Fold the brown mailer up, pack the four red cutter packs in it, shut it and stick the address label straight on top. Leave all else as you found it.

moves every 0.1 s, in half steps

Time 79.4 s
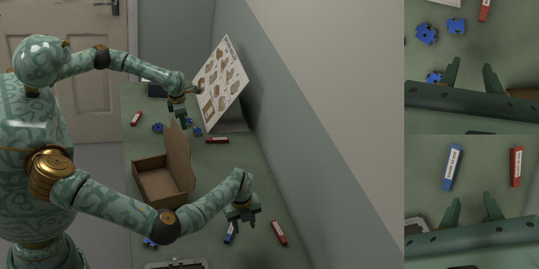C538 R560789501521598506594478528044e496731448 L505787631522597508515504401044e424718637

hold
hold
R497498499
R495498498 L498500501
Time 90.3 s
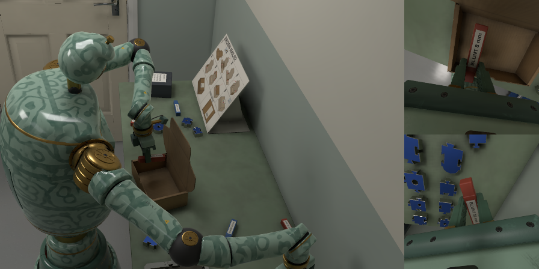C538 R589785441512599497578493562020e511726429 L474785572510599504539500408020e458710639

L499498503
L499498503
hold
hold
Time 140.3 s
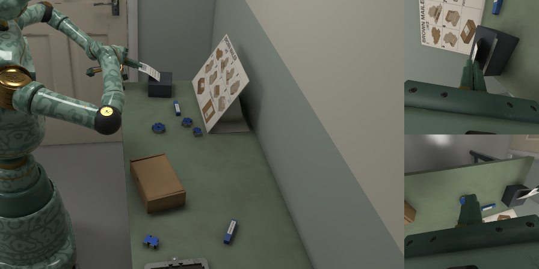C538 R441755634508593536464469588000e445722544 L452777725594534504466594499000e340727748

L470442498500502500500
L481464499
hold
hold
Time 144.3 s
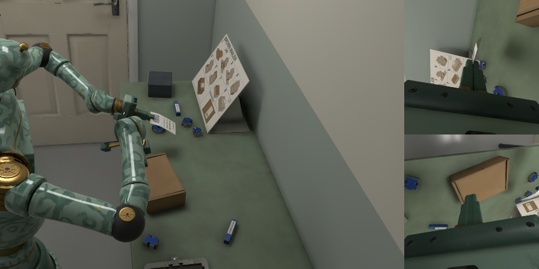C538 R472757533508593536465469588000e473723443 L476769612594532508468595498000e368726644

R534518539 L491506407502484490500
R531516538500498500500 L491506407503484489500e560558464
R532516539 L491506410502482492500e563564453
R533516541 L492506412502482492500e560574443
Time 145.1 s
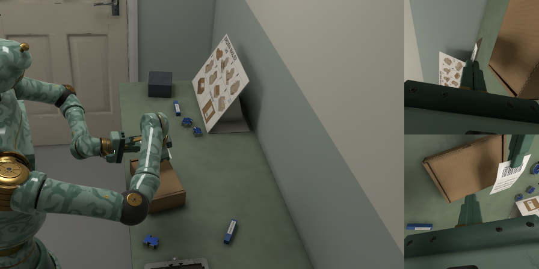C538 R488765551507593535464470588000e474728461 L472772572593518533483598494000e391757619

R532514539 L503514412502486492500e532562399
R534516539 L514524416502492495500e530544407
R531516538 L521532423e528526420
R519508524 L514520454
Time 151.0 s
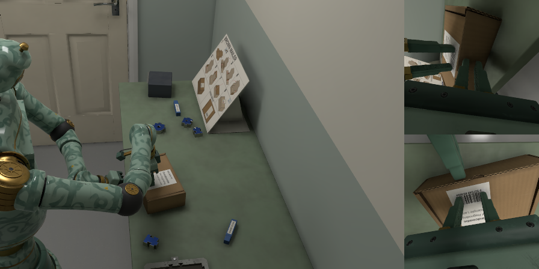C538 R477793553511599508460497592034e469738477 L468800546583544535460590483011e393773592

R471514488
hold
hold
hold
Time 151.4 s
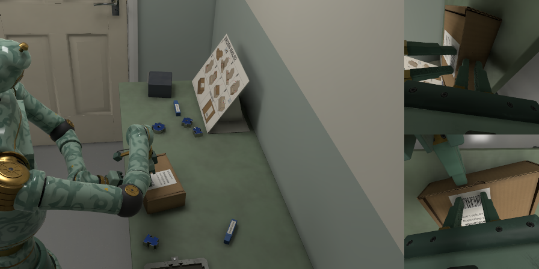C538 R475793552510599507461497592034e469738476 L468800546583544535460590483011e393773592

R492492498
R498468496500502504507 L503500501
R520446483504502503500 L486500494
R531440465507500505511 L468496490500502500509
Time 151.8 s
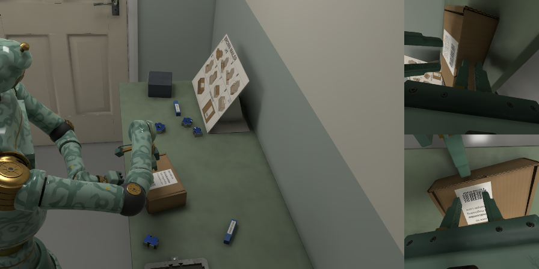C538 R477785550508599509461495592047e471735473 L467800546583544535460590483012e392774592

R537440455509500504500 L464478513500512500500
R542438455509500504507 L468458542500520500519e485468587
R541440458509500504500 L472450558500524500500
R538442457507500505506 L474450557502524499528
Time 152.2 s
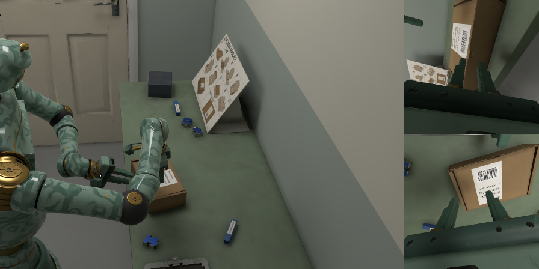C538 R486772540505599516461487591060e474729461 L460791555587544522457590489037e388769607

R538440457506500503500 L472448553502524499500
R537442460506500503500 L471446556500526500510
R521466475504500503500 L471448556500526500500e459412597
R507490492 L473452551500522500500e455412585
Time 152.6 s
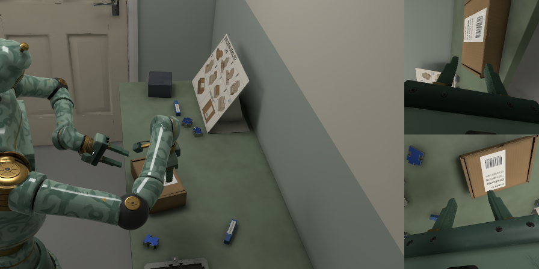C538 R493762533503598520461483591059e475723453 L454779567590544505456590498050e381753629

L483470532500514500500
hold
L500498500
hold
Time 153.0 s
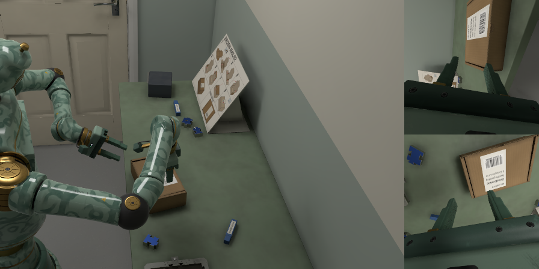C538 R493762532503598520462483591059e475723453 L452777569590544502456590500050e377745635

hold
hold
L500500500
L501500502
hold
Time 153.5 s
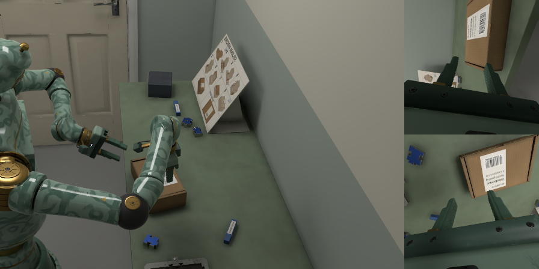C538 R493762533503598520462483591059e475723453 L452777569590544502456590500050e377745635

hold
hold
hold
hold
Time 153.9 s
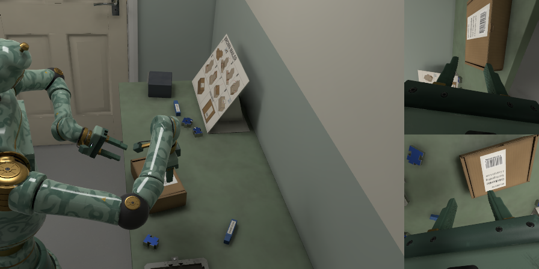C538 R493762533503598520462483591059e475723453 L452777570590544502456590500050e377745635

hold
hold
hold
hold
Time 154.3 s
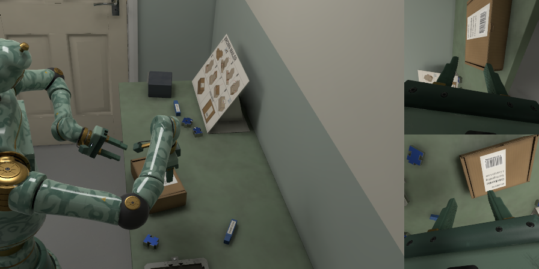C538 R493762533503598520462483591059e475723453 L452777570590544502456590500050e377745635

done
